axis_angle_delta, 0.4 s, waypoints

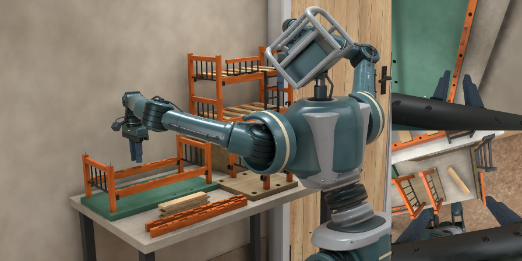R 329 -209 1121, -1 0 -100, 0 -100 0, 110. L 581 322 897, 0 0 -100, 100 -3 0, 26. Base. Camera -951 1209 1406, 78 -59 -23, -61 -79 -4

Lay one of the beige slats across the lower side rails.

right position: 0.0 0.0 0.0; rotation: -0.37 -0.93 0.04 0.4
left position: -2.9 0.5 2.1; rotation: 0.00 -0.01 -1.00 13.9
base: 0.0 -0.1 0.0
